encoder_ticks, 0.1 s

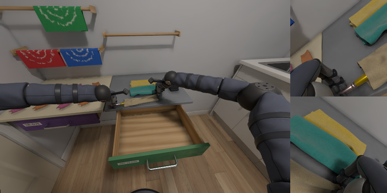R joints 96 27 -103 77 72 -51 53, 686 -89 821, -1 8 -100, 99 15 0, 0, tips 15 39 125, 25 50 125, 6 47 125, -10 41 60, -21 40 54. L joints 107 43 -116 110 51 -67 92, 594 199 820, 10 2 -99, -97 -23 -10, 5, tips 15 -36 125, 25 -57 126, 5 -56 125, -10 -43 56, -22 -42 51. Torso joints 532. Base. Head 0 39. Camera 136 0 1255, 78 0 -63, 0 -100 0
3141,2351,872,2927,2866,1462,2651,0,15,39,125,25,50,125,6,47,125,-10,41,60,-21,40,54,3261,2542,723,3294,2629,1284,3097,5,15,-36,125,25,-57,126,5,-56,125,-10,-43,56,-22,-42,51,532,0,0,2048,2047,2492

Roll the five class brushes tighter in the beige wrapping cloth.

3141,2351,872,2926,2866,1463,2651,0,15,45,124,23,45,124,6,45,124,-10,41,60,-21,40,54,3257,2530,727,3290,2630,1280,3101,0,16,-53,119,22,-48,123,5,-48,121,-10,-43,56,-22,-42,51,532,0,0,2048,2047,2492
